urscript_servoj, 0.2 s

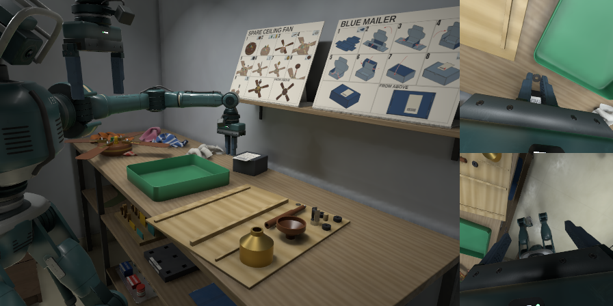R joints 150 20 -119 83 -36 97 -129, 405 -99 423, 0 0 -100, 0 -100 0, 110. L joints 93 70 -93 62 91 -91 59, 472 574 131, 1 0 -100, -92 38 -1, 17. Torso joints 352. Base. Camera 839 -650 477, -28 92 -26, 96 29 1
servoj([2.6130, 0.3555, -2.0776, 1.4414, -0.6322, 1.6935, -2.2562]) # right
rq_move(0) # right
servoj([1.6294, 1.2153, -1.6200, 1.0745, 1.5912, -1.5798, 1.0372]) # left
rq_move(216) # left
set_torso([0.352])
set_base([0.000, 0.000, 0.0000])

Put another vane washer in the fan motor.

servoj([2.6086, 0.3578, -2.0800, 1.4386, -0.6349, 1.6926, -2.2609]) # right
servoj([1.6289, 1.2082, -1.6208, 1.0696, 1.5897, -1.5814, 1.0388]) # left
rq_move(255) # left
set_base([-0.025, 0.007, 0.0767])
